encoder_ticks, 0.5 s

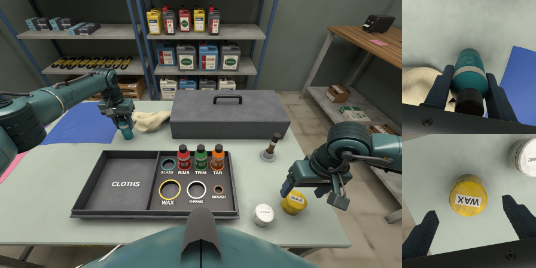R joints 72 72 -89 130 -105 81 -121, 331 -276 89, 1 0 -100, 1 100 0, 85. L joints 80 25 -92 36 89 -79 10, 629 311 65, 1 2 -100, 2 100 2, 40. Torso joints 427. Base. Head 0 45. Camera 111 0 537, 71 0 -71, 0 -100 0
2870,2869,1035,3523,857,2972,671,85,2957,2333,1003,2453,3055,1152,2162,40,427,0,0,2048,2048,2560

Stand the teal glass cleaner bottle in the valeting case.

2870,2869,1035,3524,857,2972,671,85,3016,2373,1021,2538,3047,1080,2211,36,427,0,0,2048,2047,2559
